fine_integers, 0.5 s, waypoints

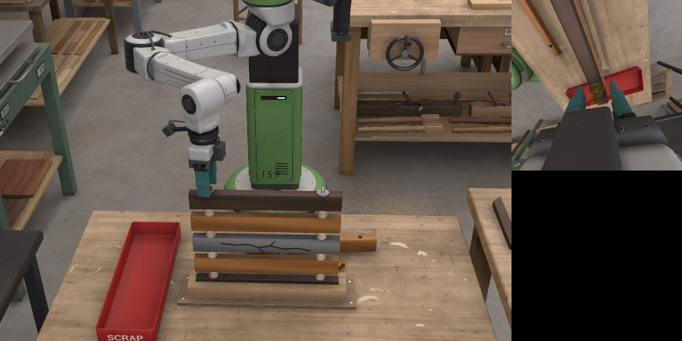R 831 -126 1071, 0 0 -100, 99 -16 0, 47. Base. Camera 2206 86 1967, -85 -6 -53, -6 100 -2
83093,-12559,107065,-23939,-20331,-18,4689,0,0,0

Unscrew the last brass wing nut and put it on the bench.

83149,-12566,106937,-30913,-5645,-20,4689,14,-18,-1
